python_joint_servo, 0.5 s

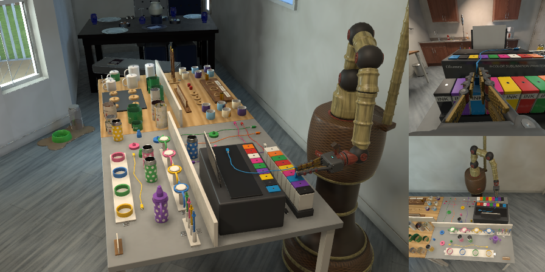R joints -47 6 85 78 -110 77 -11, 534 170 156, 92 -35 -15, -36 -93 1, 11. Torso joints 287. Base. Camera 1691 1145 1102, -50 -73 -47, -82 57 -1
arm.servo_j([-0.818, 0.097, 1.487, 1.362, -1.923, 1.345, -0.198])
arm.gripper.move(0.011)
torso.move(0.287)
base.move(0.000, 0.000, 0.000)

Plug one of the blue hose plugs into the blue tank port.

arm.servo_j([-0.817, 0.082, 1.483, 1.378, -1.923, 1.344, -0.201])
arm.gripper.move(0.000)
